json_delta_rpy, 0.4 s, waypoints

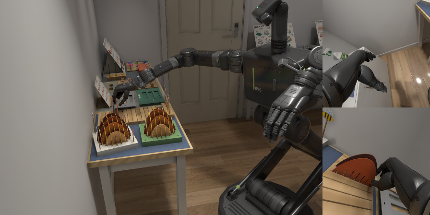R 603 -561 78, 37 -18 -91, 82 -39 41, 4, tips 15 33 124, 15 61 125, 6 43 74, -10 40 66, -21 39 60. L 384 300 231, 0 0 -100, -100 0 0, 96, tips 15 12 123, 21 -106 124, 4 -106 125, -13 -107 122, -28 -104 102. Base. Camera 1027 755 629, -43 -81 -40, -87 49 -5

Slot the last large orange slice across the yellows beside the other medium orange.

{"right": {"position": {"x": 13.7, "y": 39.3, "z": 40.7}, "rotation": {"roll": 0.0, "pitch": 0.0, "yaw": -0.4}, "thumb": {"thumb_x": -0.2, "thumb_y": -0.7, "thumb_z": -0.1}, "index": {"index_x": -0.2, "index_y": -0.1, "index_z": 0.0}, "middle": {"middle_x": 0.0, "middle_y": 0.1, "middle_z": -0.4}, "ring": {"ring_x": 0.0, "ring_y": 0.8, "ring_z": -0.8}, "little": {"little_x": 0.2, "little_y": 0.0, "little_z": 0.1}}, "left": {"position": {"x": 0.1, "y": 0.2, "z": -0.1}}}
